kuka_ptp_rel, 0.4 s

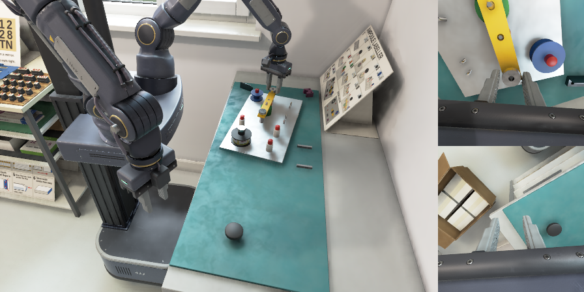R joints -23 -3 -65 120 -23 49 1, 255 -437 190, 0 0 -100, 48 88 0, 35. L joints -10 46 -27 93 -1 41 49, 503 271 79, 0 0 -100, -85 53 0, 34. Torso joints 530. Base. Camera 461 -833 714, -12 74 -66, 99 16 0

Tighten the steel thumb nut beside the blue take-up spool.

L: PTP_REL {A1 -7.36, A2 3.51, A3 -11.71, A4 0.44, A5 14.12, A6 0.78, A7 38.05}
